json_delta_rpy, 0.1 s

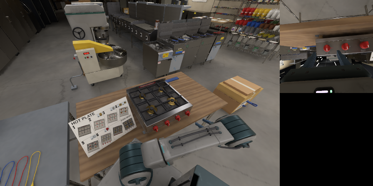R -139 -560 135, 80 -41 -43, 46 89 0, 70. Base. Head -53 43. Camera -27 83 861, 44 -59 -68, -80 -60 0

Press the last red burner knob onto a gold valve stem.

{"arm": {"position": {"x": -8.7, "y": 4.4, "z": 4.0}}}
